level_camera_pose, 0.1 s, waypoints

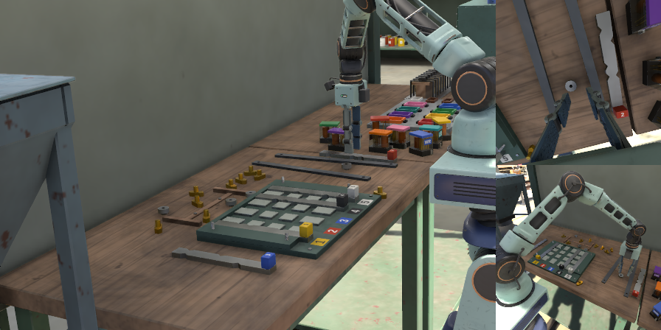R 269 585 2128, 0 100 0, 53 0 84, 38. Base. Camera 1539, -2 28 96, 100 6 0
R567646782500600500553500584038 B500500500

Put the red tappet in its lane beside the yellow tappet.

R571646789500600500549500587038
